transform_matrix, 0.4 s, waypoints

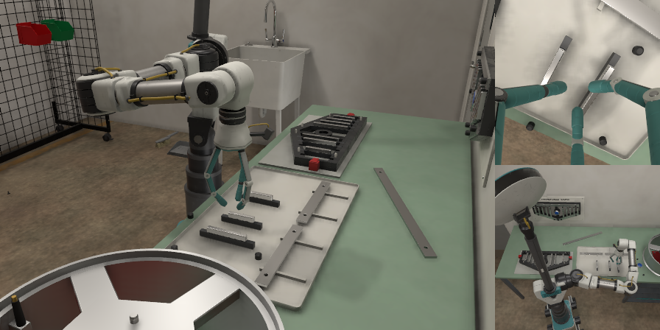R 213 -640 98, 0 1 -100, -31 -95 -1, 32, tips 0 -22 200, 19 11 200, -19 11 199. Base. Camera 349 -1563 611, -10 91 -41, 99 11 0
matrix: 0.950 -0.312 -0.002 0.213 -0.312 -0.950 0.007 -0.640 -0.004 -0.006 -1.000 0.098; gripper: 0.032; thumb: 0.000 -0.022 0.200; index: 0.019 0.011 0.200; middle: -0.019 0.011 0.199
base: 0.000 0.000 0.000

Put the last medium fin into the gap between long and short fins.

matrix: 0.951 -0.310 -0.001 0.197 -0.310 -0.951 -0.001 -0.678 -0.001 0.002 -1.000 0.062; gripper: 0.031
